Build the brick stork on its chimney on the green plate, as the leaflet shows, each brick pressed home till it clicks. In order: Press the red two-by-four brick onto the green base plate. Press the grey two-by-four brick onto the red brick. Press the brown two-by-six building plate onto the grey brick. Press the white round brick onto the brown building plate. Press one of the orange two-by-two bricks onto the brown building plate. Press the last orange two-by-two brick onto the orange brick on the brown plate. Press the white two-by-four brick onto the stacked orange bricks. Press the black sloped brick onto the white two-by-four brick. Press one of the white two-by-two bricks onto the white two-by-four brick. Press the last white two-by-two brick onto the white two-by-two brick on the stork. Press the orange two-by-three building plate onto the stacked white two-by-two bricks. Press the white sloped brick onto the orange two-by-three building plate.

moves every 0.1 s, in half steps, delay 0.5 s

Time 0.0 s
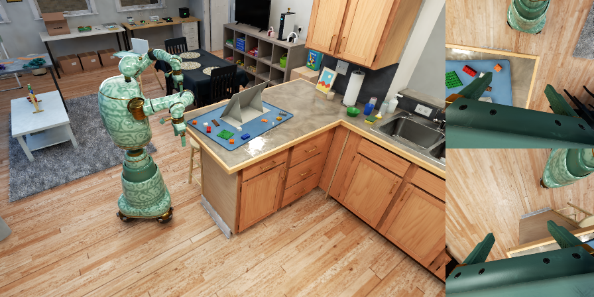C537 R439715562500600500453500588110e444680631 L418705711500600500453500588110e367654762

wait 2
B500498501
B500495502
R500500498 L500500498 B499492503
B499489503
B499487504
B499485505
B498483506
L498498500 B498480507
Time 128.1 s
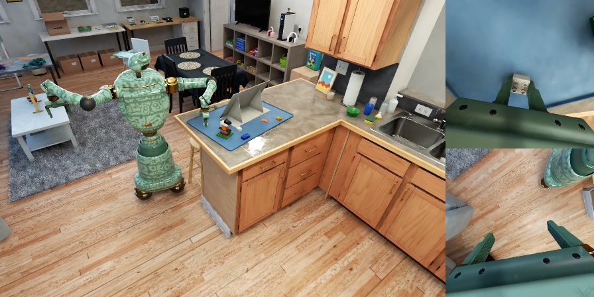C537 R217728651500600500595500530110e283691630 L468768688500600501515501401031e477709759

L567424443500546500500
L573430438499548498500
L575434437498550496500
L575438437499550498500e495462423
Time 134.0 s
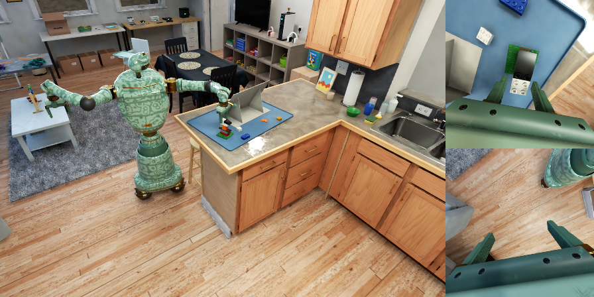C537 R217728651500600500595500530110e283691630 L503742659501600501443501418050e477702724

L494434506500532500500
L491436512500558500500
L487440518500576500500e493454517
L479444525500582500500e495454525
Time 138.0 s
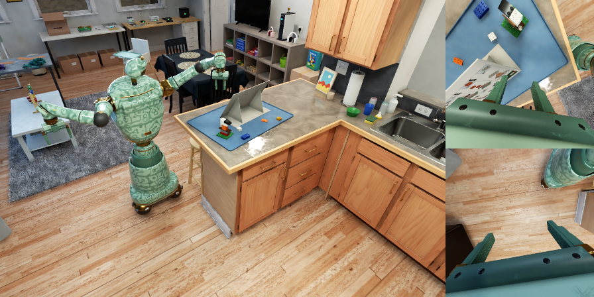C537 R260728567500600500574500567110e329691575 L497697702501600499401501512050e455674752

B529480550
B528481548
B527481546
B525482543
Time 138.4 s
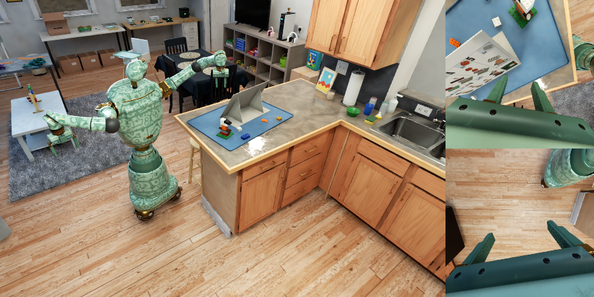C537 R282728545500600500564500577110e352691561 L498697711501600500400501498050e448674755

B523483541
B522484538
B521485535
B519487532
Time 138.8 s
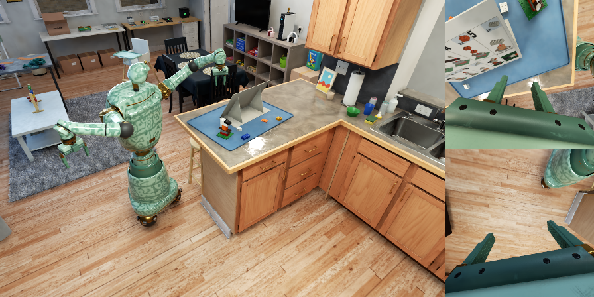C537 R308728524500600500552500586110e374691551 L497697721501600500401501484050e441674757

B516489528
B513490524
B511491521
B509493517
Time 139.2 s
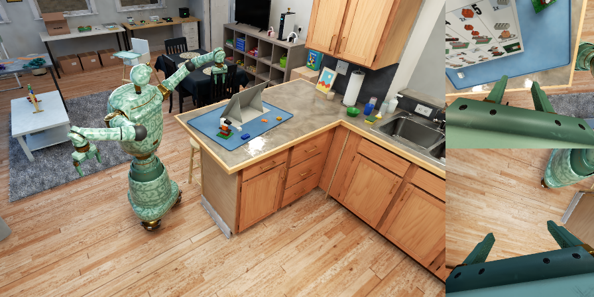C537 R331728510500600500541500591110e393691545 L495697729501600500404501472050e435674757

B507495512
B505497507
B502498504
hold
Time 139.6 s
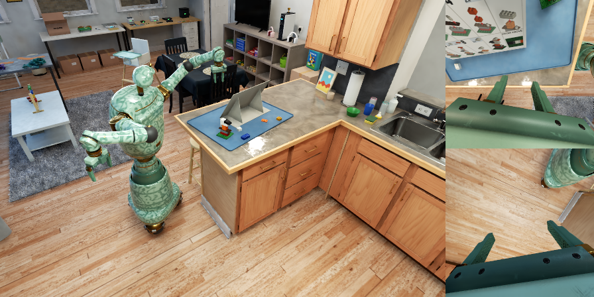C537 R349728502500600500533500594110e405691542 L493697734501600500407501463050e431674757

hold
hold
hold
hold
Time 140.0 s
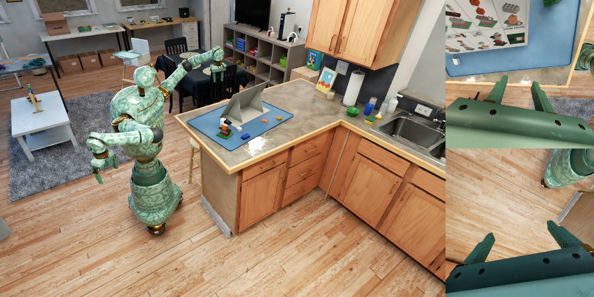C537 R354728500500600500531500595110e410691542 L492697736501600500408501461050e430674757

hold
hold
B501498502
B503495504
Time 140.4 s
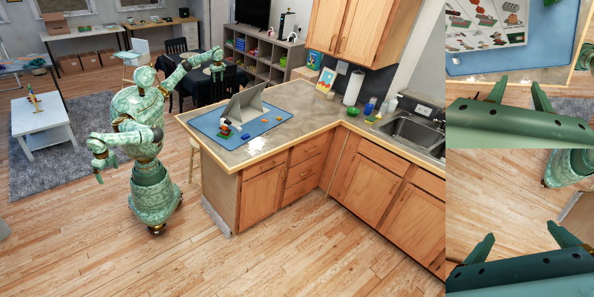C537 R354728500500600500530500595110e409691542 L492697736501600500408501461050e430674757

B505492506
B506489508
B508486511
B509484513
B511481515
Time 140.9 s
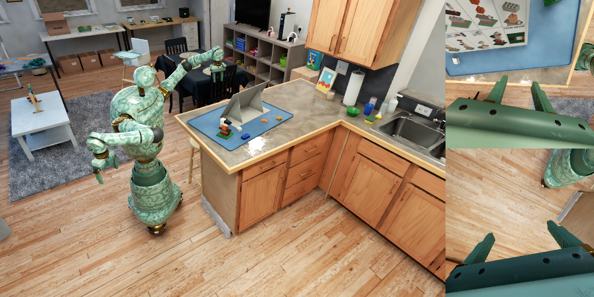C537 R355728500500600500530500595110e410691541 L491697736501600500408501461050e430674757

B513478517
B514475519
B516473521
B517471524
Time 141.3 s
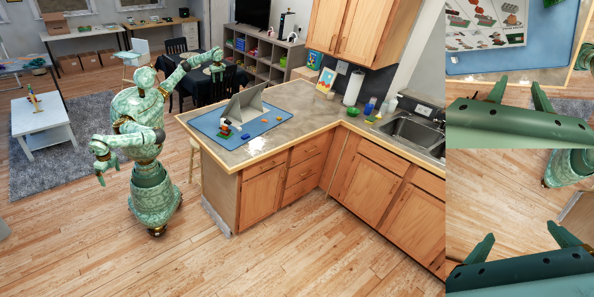C537 R360728494500600500527500596110e415691537 L490697734501600500409501458050e428674753

B519468526
B520466527
B521464528
B523462530
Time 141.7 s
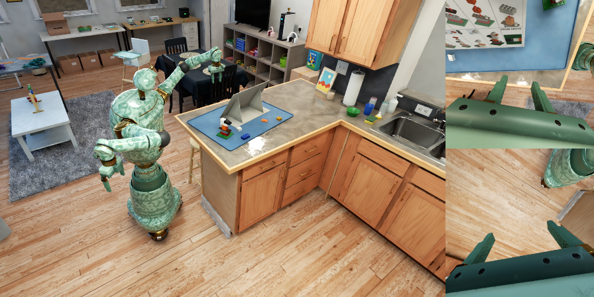C537 R371728484500600500522500597110e424691529 L488697730501600500412501453050e424674745

B524459532
B525458534
B526456535
B528455536
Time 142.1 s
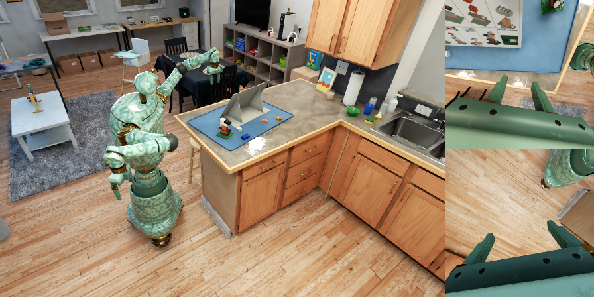C537 R388728470500600500515500599110e437691519 L485697725501600500415501447050e420674735

B528453537
B529452538
B530451539
B531450540
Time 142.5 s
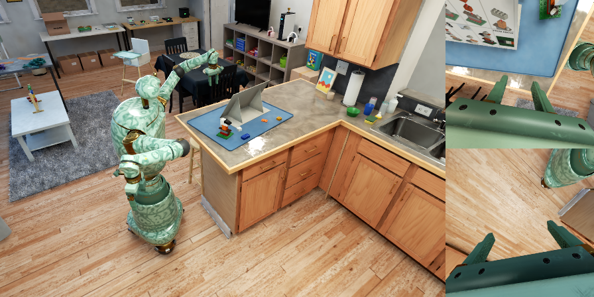C537 R413728453500600500503500600110e455691508 L482697717501600500422501438050e417674721

B531449541
B531448542
B532448542
B532447542
